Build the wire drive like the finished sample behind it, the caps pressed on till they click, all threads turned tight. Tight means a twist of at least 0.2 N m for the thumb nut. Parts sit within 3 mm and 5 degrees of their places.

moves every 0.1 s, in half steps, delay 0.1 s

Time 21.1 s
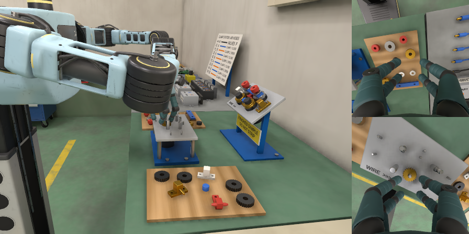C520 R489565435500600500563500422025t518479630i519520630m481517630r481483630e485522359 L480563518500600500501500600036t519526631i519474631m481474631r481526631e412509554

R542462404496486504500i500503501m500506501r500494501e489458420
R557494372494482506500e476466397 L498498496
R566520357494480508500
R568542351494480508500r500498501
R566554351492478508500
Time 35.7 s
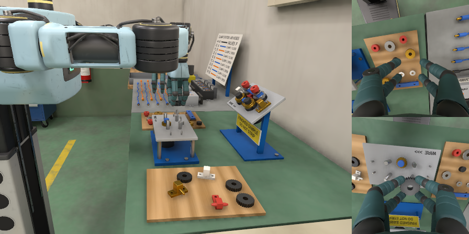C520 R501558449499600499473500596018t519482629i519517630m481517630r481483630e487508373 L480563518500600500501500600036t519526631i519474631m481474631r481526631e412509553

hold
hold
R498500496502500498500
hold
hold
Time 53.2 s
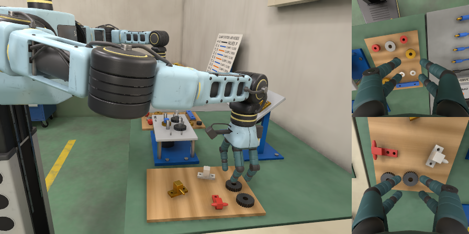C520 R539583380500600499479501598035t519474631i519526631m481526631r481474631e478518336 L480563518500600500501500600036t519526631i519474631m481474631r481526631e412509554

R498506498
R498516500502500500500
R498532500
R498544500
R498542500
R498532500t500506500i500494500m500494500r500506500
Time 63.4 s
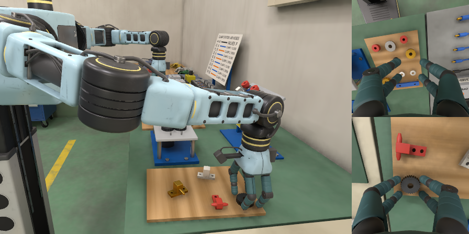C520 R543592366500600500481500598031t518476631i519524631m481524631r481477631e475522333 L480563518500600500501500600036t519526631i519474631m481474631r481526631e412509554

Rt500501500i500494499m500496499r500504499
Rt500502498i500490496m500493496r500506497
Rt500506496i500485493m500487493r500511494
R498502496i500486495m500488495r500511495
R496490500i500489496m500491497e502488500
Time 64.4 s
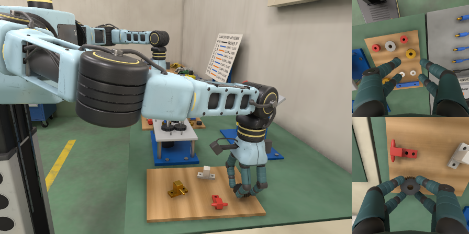C520 R540586371501600500481500598020t519482629i519518630m481516630r481484630e475519331 L480563517500600500501500600036t519526631i519474631m481474631r481526631e412509554

R423428617
R421432623500502502500e521480529
R419436625e528480543
R417440625e532480553
R417442627e534482563
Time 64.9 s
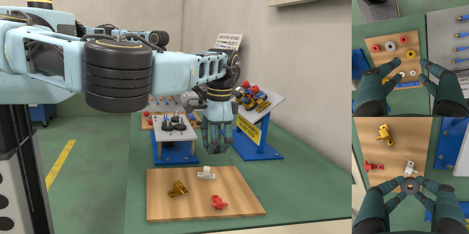C520 R525571396501600499483501598020t519482629i519518630m481516630r481484630e478515335 L480563518500600500501500600036t519526631i519474631m481474631r481526631e412509553

R415448627502502502500
R415452629
R415460629
R413470631
R415482629500502500500
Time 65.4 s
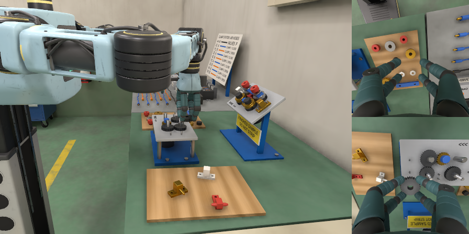C520 R505559427501600499484501599020t519482629i519518630m481516630r481484629e486511355 L480563518500600500501500600036t519526631i519474631m481474631r481526631e412509553

R424502611e512496603
R438520590 Le502496500
R460532554
R479532527
R492524506
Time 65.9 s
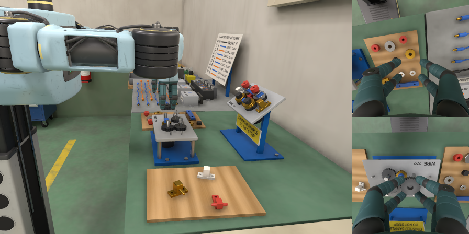C520 R492561447501600498485502599020t519482629i519518630m481516630r481484629e487510371 L480563518500600500501500600036t519526631i519474631m481474631r481526631e412509553

hold
R498502498502500500500
hold
hold
hold
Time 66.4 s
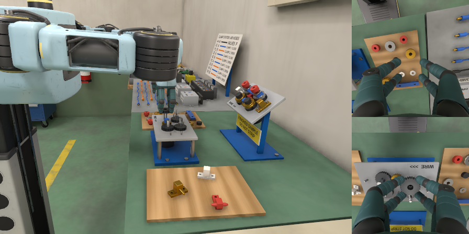C520 R491564448501600500485500599020t519482629i519518630m481516630r481484629e487512372 L480563518500600500501500600036t519526631i519474631m481474631r481526631e412509553

hold
hold
R498498496
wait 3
R500500496
R500504496
R500506498
R498508498
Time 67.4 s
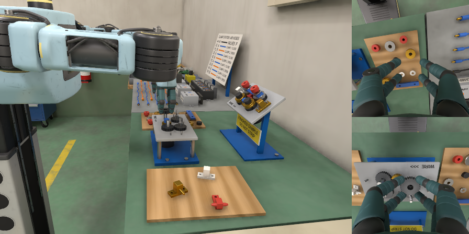C520 R491565448501600500485500599020t519482629i519518630m481516630r481484629e487512371 L480563518500600500501500600036t519526631i519474631m481474631r481526631e412509553

R498510498
R498512498
R498512498
R498512496
R498510496
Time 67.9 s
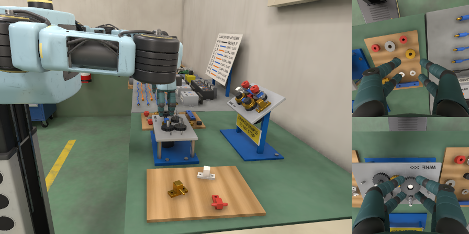C520 R491567448500600500485500599020t519482629i519518630m481516630r481484629e487513372 L480563518500600500501500600036t519526631i519474631m481474631r481526631e412509553

R498510496
R498510498
R498512496
R498512496
R498512496
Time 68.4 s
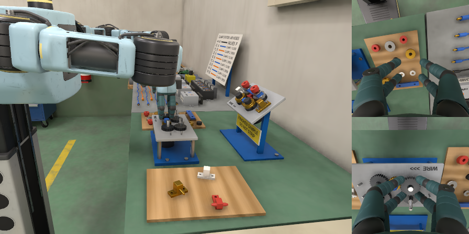C520 R491570448500600500485500599020t519482629i519518630m481516630r481484629e487515371 L480563518500600500501500600036t519526631i519474631m481474631r481526631e412509553

R498510498
R498510498
R498510496i501489496m501491496r501510496
R498510496
R498508496
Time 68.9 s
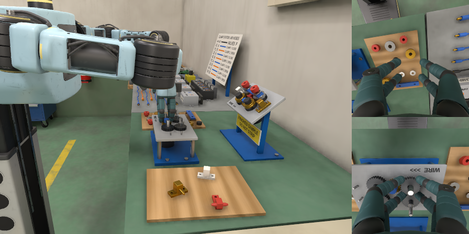C520 R491573448501600500485500599020t519482629i519518630m481516630r481484629e487516372 L480563518500600500501500600036t519526631i519474631m481474631r481526631e412509553

hold
hold
R498498498
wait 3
Rt500503499i501493498m501494498r501506498
Rt500501500i500499500m500499500r500501500
Rt500498500i500502500m500502500r500498500
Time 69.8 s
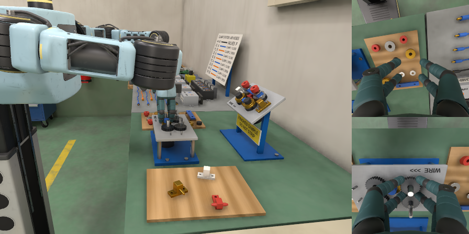C520 R491573448501600500485500599021t519481629i519518630m481517629r481483630e487516372 L480563518500600500501500600036t519526631i519474631m481474631r481526631e412509553

Rt500497500i500503500m500503500r500498500
Rt500498500
Ri500501500
R498494498 L498498498
R498482496 L498494498
R500460490500498500500t500498501i500501501m500501501r500499501
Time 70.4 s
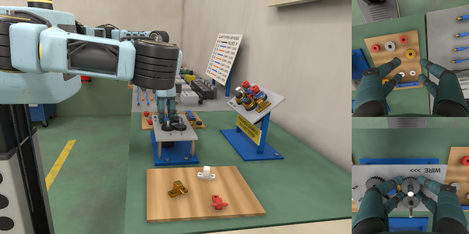C520 R491573448501600500485500599026t519479629i519521630m481520629r481481630e487516372 L480563518500600500501500600036t519526631i519474631m481474631r481526631e412509553

R507430476500490500500t500502500i500494499m500495499r500505499 L498496498500498500500
R518412451500476500500t500507499i500488497m500489497r500512497 L498504496500494500500
R531410415500458500500t500499501i500500501m500501501r500499501 L500514496500492500500
R545426380500442500500t500498501m500505502r500494502 L500526496502490500500
R556450354500430502500 L500538496502490500500
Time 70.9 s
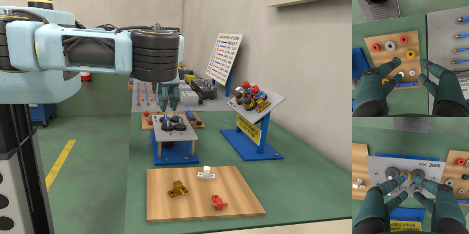C520 R495557438501600500468500595019t519481630i519516629m481515629r481486629e487509359 L480565518500600499498501600036t519526631i519474631m481474631r481526631e413509553

R560474342498422502500e467492375 L500548496502490500500
R560492340498420502500e457496378 L500558496500492500500
R560504340498420500500e449498386 L500562498
R560514340498420500500 L498562498500496498500
R560524340498420500500 L498552498
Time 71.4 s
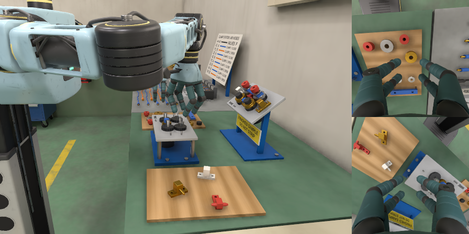C520 R507553408500600501425499566025t519479631i519520631m481521631r481479631e479508337 L481575517499600500492500600036t519526631i519474631m481474631r481526631e414511553

R560530340498420500500 L496542498
R558536346498424498500 L496532500
R552538358498430498500 L498522500
R543538382498442498500 L498514500
R531532413496458500500 L498508500
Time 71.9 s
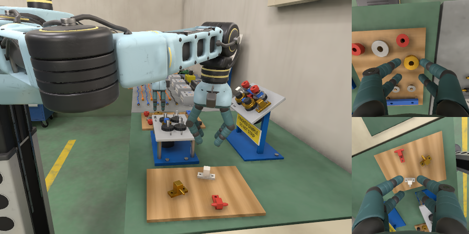C520 R520559375499600501401499514025t519479631i519521631m481521631r481479631e467511320 L481585517500600500491500600036t519526631i519474631m481474631r481526631e415514553

R518524447496474498500
R507514474
hold
L498498500
R498498500500500500500
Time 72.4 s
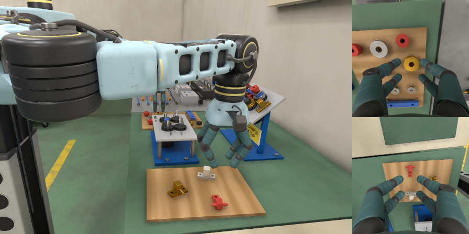C520 R525564363500600500400500494025t519479631i519521631m481521631r481479631e463512317 L481586517500600500491500600036t519526631i519474631m481474631r481526631e415514553

hold
hold
L498512502
L498524506
L496534506
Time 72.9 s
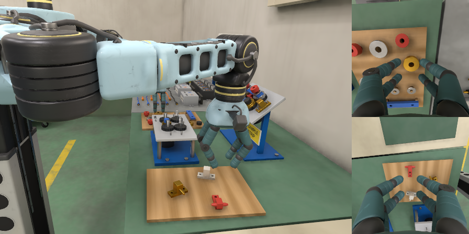C520 R525564363500600500400500494025t519479631i519521631m481521631r481479631e463512317 L481587517500600500491500600036t519526631i519474631m481474631r481526631e415514553

L498534502t500494500i500506500m500506500r500494500
L498524500t500497500i500502500m500502500r500498500
R498500498 L498512500500500500500t500494499i500509498m500509498r500490498
Lt500495500i500505500m500505500r500495500
Lr500495500
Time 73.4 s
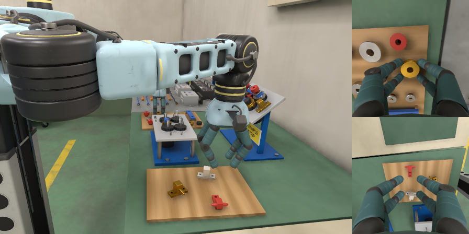C520 R525564363500600500400500494025t519479631i519521631m481521631r481479631e463512317 L481592518500600500491500600027t519521631i519479631m481479630r481520631e416515552

L498502498i500498501m500503501r500496501
Lt500500499m500504500r500501500
Lt500498499i500502499m500501499r500498499
Lt500493498i500512497m500509497r500490497
Lt500487496i500519493m500515494r500481493
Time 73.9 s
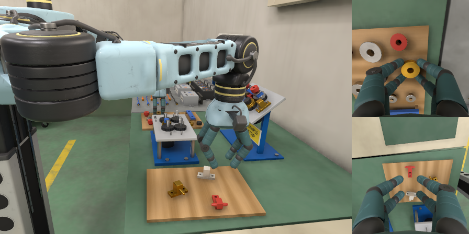C520 R525564363500600500400500494025t519479631i519521631m481521631r481479631e463512317 L481592518500600500491500600022t519519631i519481631m481482631r481518631e416515552

L498500500t500486495i500522492m500520492r500478491
L498488498r500480491
L498472490i500520492m500519492
L503450466
L509434436500498500500
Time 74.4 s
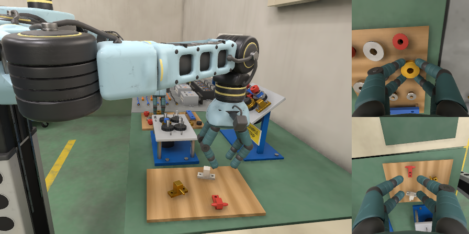C520 R525564363500600500400500494025t519479631i519521631m481521631r481479631e463512317 L481588516500600500491500600017t519516630i519483631m481484630r481515630e416515552

L514424402e559486484
L517420379500498500500e581484473
L519422365500498500500e596486462
L520426359498496500500e602486452
L520432357498496500500e611486434
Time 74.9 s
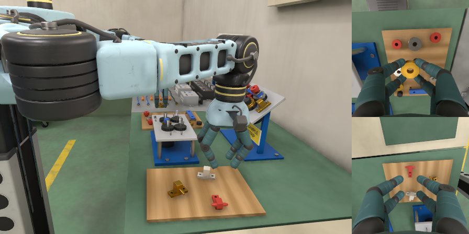C520 R525564363500600500400500494025t519479631i519521631m481521631r481479631e463512317 L485571491500600500489500599017t519516630i519483631m481484630r481515630e433512546

L520438355498496500500e611480422
Re504492502 L520446351
L520456351498496500500
L517474365
L515492386
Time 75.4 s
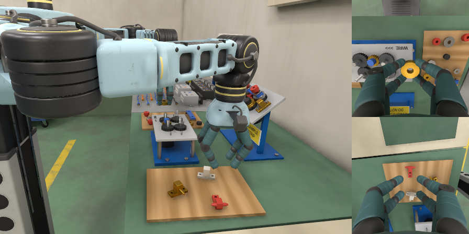C520 R525564363500600500400500494025t519479631i519521631m481521631r481479631e463511317 L490560458499600501486499599017t519516630i519483631m481484630r481515630e456508527

L509512424
L504522458
L501518486
hold
L498502502
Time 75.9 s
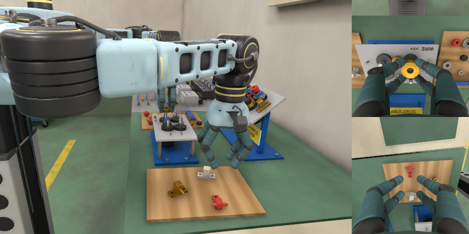C520 R525564363500600500400500494025t519479631i519521631m481521631r481479631e463511317 L491563448500600500485500599017t519516630i519483631m481484630r481515630e461509518

hold
hold
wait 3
L498500504
Lt499489496i501520491m501519492r501481491
hold
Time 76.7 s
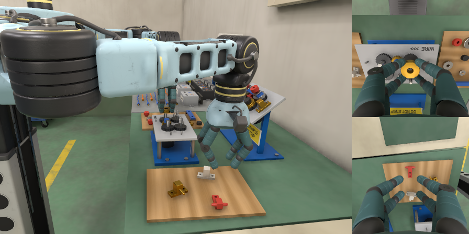C520 R525564363500600500400500494025t519479631i519521631m481521631r481479631e463511317 L492564448500600500486500599017t519516630i519483630m481484630r481515630e461510518

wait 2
L496500502
L494504504
L494508504
L496510504
L496510502
L498510502
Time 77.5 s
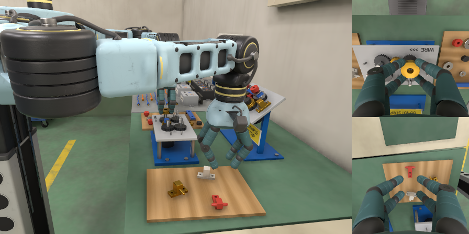C520 R525564363500600500400500494025t519479631i519521631m481521631r481479631e463511317 L491565448500600500486500599017t519516630i519483630m481484630r481515630e461510519

L498510502
L498510502
L498510502
L496512502
L496512502t499490496i501520491m501519491r501481491
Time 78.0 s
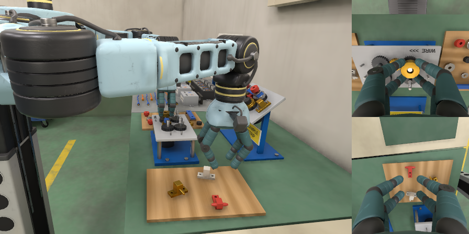C520 R525564363500600500400500494025t519479631i519521631m481521631r481479631e463511317 L491568448500600500486500599017t519516630i519483630m481484630r481515630e460512519

L496512502i501520491m501519491r501481491
L498510502i501520491m501519491r501481491
L498510502i501520491m501518491r501481491
Li501520491m501518492r501481491
Li501520491m501518492r501481491
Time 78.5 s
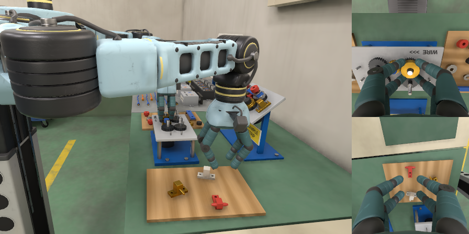C520 R525564363500600500400500494025t519479631i519521631m481521631r481479631e463511317 L491571448500600500486500599017t519516630i519483630m481485630r481515630e460513519

Li501520491m501518492r501481491
Li501520491m501518492r501481491
Li501520491m501518492r501481491
L498498502i501520491m501518492r501481491
Li501520491m501518492r501481491
Lt499490497i501520491m501518492r501481491
Li501520491m501518492r501481491
L498500502t499491497i501517493m501516494r501483493
Lt500496499i501507498m501507498r501493498
Lt500501500i500499500m500499500r500501500
Lt500503500i500497500m500497500r500503500
Lt500504500i500496500m500496500r500504500
Lt500504500i500496500m500496500r500504500
hold
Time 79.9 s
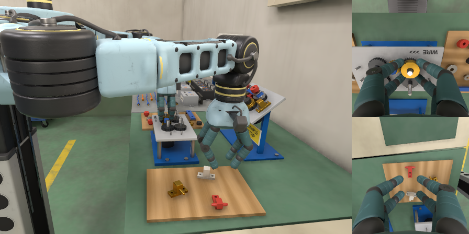C520 R525564363500600500400500494025t519479631i519521631m481521631r481479631e463511317 L491571448500600500486500599025t519520630i519479631m481481630r481519631e460513519

Lm500498500r500503500
Lt500501500i500499500m500498500r500503500
L498486502t500502500i500499500m500497500
L498472504t500503500i500497500m500496500r500504500
L504444512
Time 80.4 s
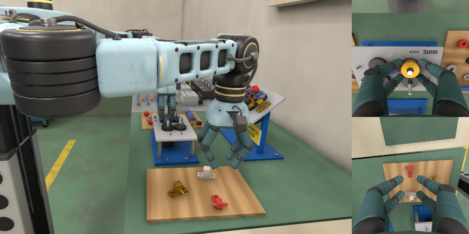C520 R525564363500600500400500494025t519479631i519521631m481521631r481479631e463511317 L491569448500600500486500599032t519524631i519476631m481476631r481524631e460512519

L511422526500502500500
L528424551500506500500
L543448578500510500500
L560492604502514500500
L571534623502516500500
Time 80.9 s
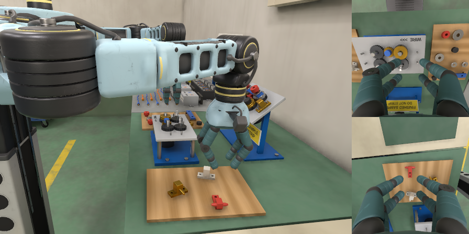C520 R525564362500600500400500494025t519479631i519521631m481521631r481479631e463511317 L498556460500600499491501600035t519525631i519474631m481474631r481526631e457508525

L573572627502516500500e470522539
L569596623500514500500
L558608606502512498500
L547610586502510498500
L530594557
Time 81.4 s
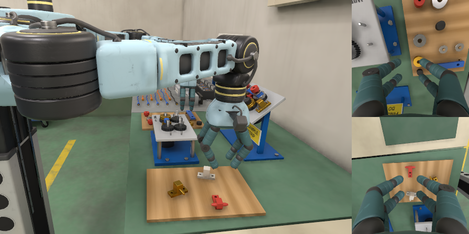C520 R525564363500600500400500494025t519479631i519521631m481521631r481479631e463512317 L512573483499600499500501600035t519525631i519474631m481474631r481526631e452513531

L515572531502504498500
L506542512
hold
hold
L498500500500500498500
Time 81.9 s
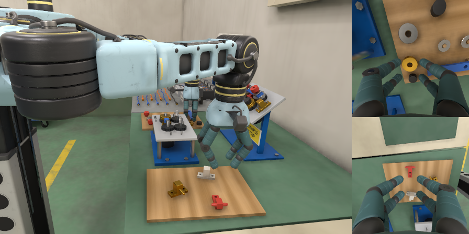C520 R525564363500600500400500494025t519479631i519521631m481521631r481479631e463512317 L516585489499600500503500600035t519525631i519474631m481474631r481526631e452519530

hold
hold
L498510500
L498524500498502498500
L498534500
L498536500t500497500i500503500m500503500r500497500
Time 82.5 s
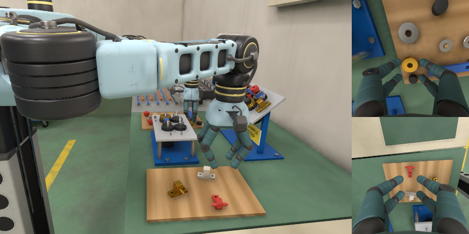C520 R525564363500600500400500494025t519479631i519521631m481521631r481479631e463512317 L516587489500600500503500600035t519525631i519474631m481474631r481526631e452520530

L498528500500500500500t500489500i500511500m500511500r500489500
Li500511500r500489500
Lt500498499i500504499m500503499r500496499
Lt500496498i500511496m500508497r500491497
Lt499490495i500518492m500515493r500485493
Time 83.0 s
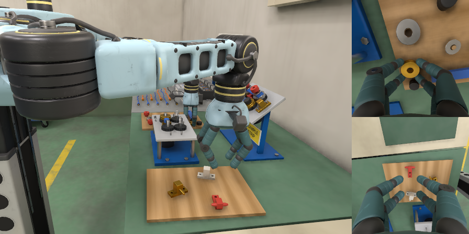C520 R525564362500600500400500494025t519479631i519521631m481521631r481479631e463512317 L516592489500600500504500600023t519519631i519480631m481482631r481518631e452522529

L496502502t499488495i500519492m500517493r500484493
L496490502t500489496i500518493m500514494r500486494
L496474500m500513495r500487495
L494442492e500474504
L491414482500498500500t499490497e504460502
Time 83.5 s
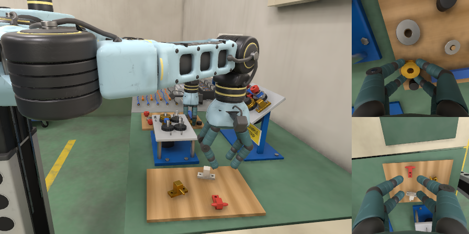C520 R525564363500600500400500494025t519479631i519521631m481521631r481479631e463512317 L516590489500600500504500600020t519518629i519482630m481485629r481515629e452520530

L482392457500496500500
L471384429500494500500
L460388400500492500500
L453402382500490502500
L449422370500488502500e542468446
